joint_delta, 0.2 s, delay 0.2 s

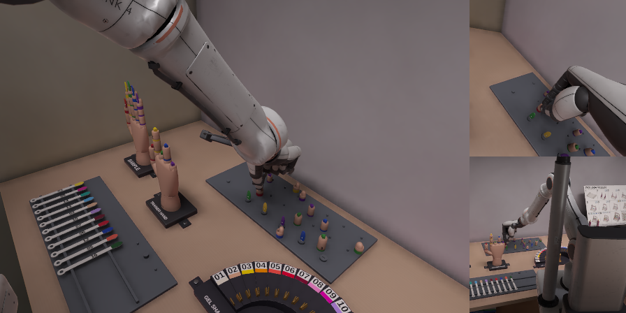R joints -20 44 94 88 22 -111, 701 350 59, 5 17 -98, 75 65 15, 0, tips 22 57 176, 23 75 178, 9 64 89, -14 61 79, -31 59 72. Torso joints 519. Base. Camera 372 -213 548, 34 77 -54, 92 -40 2

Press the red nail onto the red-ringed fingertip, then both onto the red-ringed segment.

R500512498526501472500t503514495i502487495m500500500r500500500l501500500 B500500500
